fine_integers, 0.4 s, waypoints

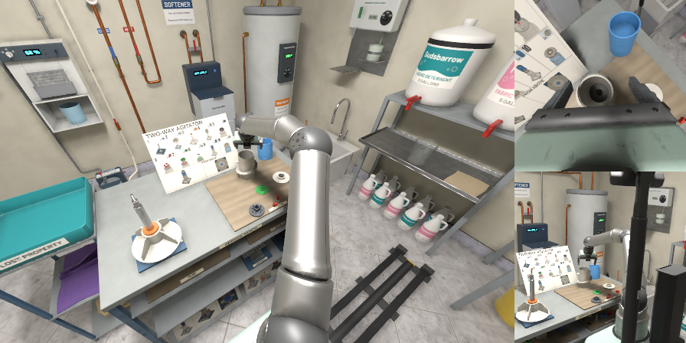R 734 -310 186, 47 -32 -82, -56 -83 0, 106. Base. Camera 4 105 735, 64 -41 -65, -54 -84 0
73398,-30973,18598,27181,-8382,8446,10647,0,0,0

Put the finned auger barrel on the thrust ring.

73470,-29144,17913,27359,-8058,8424,10647,-1,0,0
